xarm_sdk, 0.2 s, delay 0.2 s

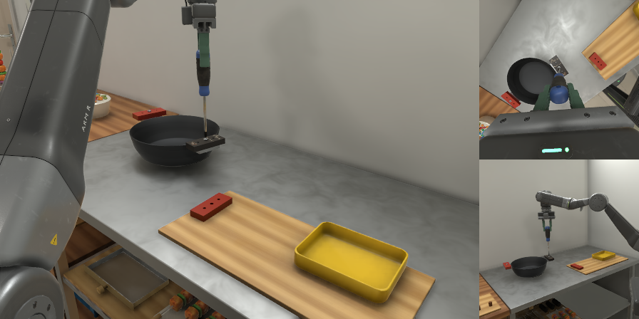R 188 675 1148, 0 0 -100, 19 -98 0, 32. Base. Camera 295 -232 1312, -2 91 -41, 100 3 1
arm.set_servo_cartesian([188.4, 674.9, 1147.8, 179.7, 0.0, 11.2])
arm.set_gripper_position(250)
base.move(0.0, 0.0, 0.0)

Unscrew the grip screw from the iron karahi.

arm.set_servo_cartesian([187.4, 673.8, 1147.5, 179.7, -0.1, -37.8])
arm.set_gripper_position(177)
base.move(-0.1, 0.1, 0.0)
